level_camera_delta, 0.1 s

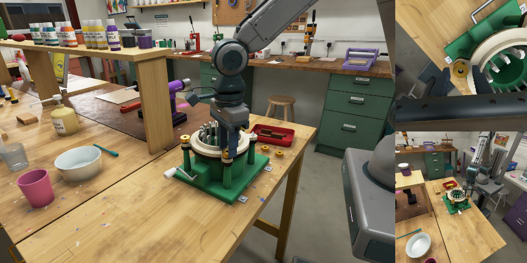R 63 303 510, 0 100 0, -37 0 93, 38. Camera 1312, -2 44 90, 100 4 0

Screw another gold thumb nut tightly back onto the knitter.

R508462506500486500500
